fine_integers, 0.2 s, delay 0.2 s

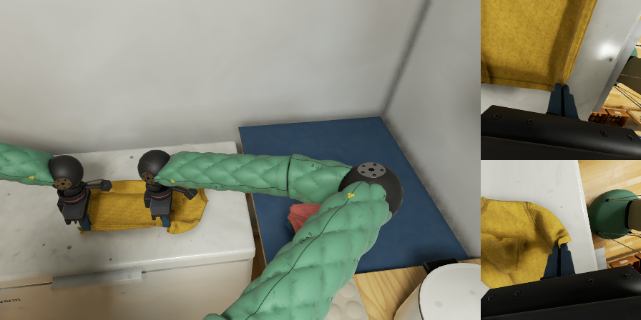R 640 -170 69, -10 -1 -100, -100 -2 10, 3. L 649 62 44, -10 -1 -100, -99 -11 10, 2. Camera 48 -334 945, 69 -5 -73, -4 -100 3
63988,-17038,6864,21889,-21439,-924,259,64870,6186,4422,22833,-20495,-1021,227

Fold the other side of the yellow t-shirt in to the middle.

68724,-16598,9043,21822,-20040,-1698,156,67663,6383,5683,22146,-19882,-2130,167
